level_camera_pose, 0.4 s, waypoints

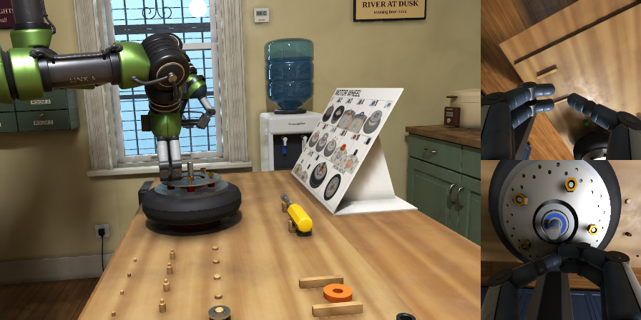R -147 179 770, 0 100 -1, 24 -1 -97, 0, tips 0 -8 128, 12 5 129, -12 4 128. L -139 115 1155, 0 100 0, 91 0 -41, 16, tips 0 17 129, 12 -16 131, -12 -15 131. Base. Camera 284, -1 18 98, 100 4 0
R463545443500600499524499403000t500500500i500500500m500500500 L465529539500600500591500459016t500500500i500500500m500500500 B500500500

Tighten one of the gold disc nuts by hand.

R464545442500600500442500419000t500506497i500498498m500499499 L466529539500600500591500459016
